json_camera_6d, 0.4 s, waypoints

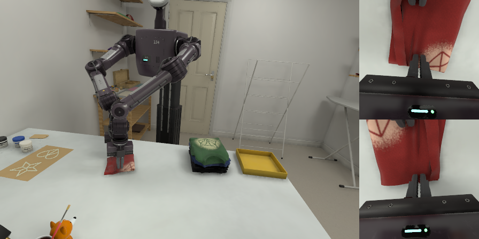R -330 182 960, -6 97 23, -93 2 -35, 5. L -282 218 870, -13 90 41, 93 -3 36, 4. Base. Camera 548, 7 -94 -34
{"right": {"position": [-0.330, 0.182, 0.960], "rotation": [0.350, 0.241, -0.905, -0.935, 0.025, -0.354], "gripper": 0.005}, "left": {"position": [-0.282, 0.218, 0.870], "rotation": [-0.333, -0.425, 0.842, 0.934, -0.027, 0.356], "gripper": 0.004}, "base": [0.000, 0.000, 0.000]}

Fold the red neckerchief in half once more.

{"right": {"position": [-0.330, 0.192, 0.964], "rotation": [0.350, 0.241, -0.905, -0.935, 0.025, -0.355], "gripper": 0.008}, "left": {"position": [-0.283, 0.228, 0.874], "rotation": [-0.334, -0.423, 0.843, 0.934, -0.030, 0.355], "gripper": 0.007}, "base": [0.000, 0.000, 0.000]}
